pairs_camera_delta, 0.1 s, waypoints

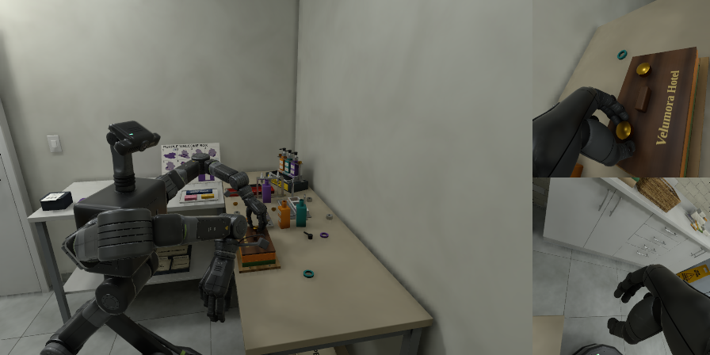R -114 353 775, 0 95 32, -30 30 -90, 32, tips 15 24 124, 24 70 126, 7 70 125, -10 40 66, -21 39 59. L -47 222 1307, 0 95 32, -81 -19 55, 32, tips 15 -23 124, 24 -70 126, 6 -70 126, -10 -40 65, -21 -39 60. Base. Camera 719, 0 -95 -32

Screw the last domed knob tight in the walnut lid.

R: position x=+0 y=+0 z=+0 rotation rx=+0.0 ry=-0.4 rz=-0.1 grip=+1 thumb thumb_x=+0 thumb_y=-1 thumb_z=+1 index index_x=+0 index_y=+1 index_z=+1 middle middle_x=+0 middle_y=+0 middle_z=-1 ring ring_x=+0 ring_y=+0 ring_z=+0 little little_x=+1 little_y=+0 little_z=-1 | L: position x=+1 y=+0 z=+0 rotation rx=+0.2 ry=-13.1 rz=-4.8 thumb thumb_x=+0 thumb_y=+0 thumb_z=+0 index index_x=+0 index_y=+0 index_z=+0 middle middle_x=+0 middle_y=+0 middle_z=-1 ring ring_x=+0 ring_y=+0 ring_z=+0 little little_x=+0 little_y=+0 little_z=+0 | base forward=+0 left=+0 turn_left=+0.0
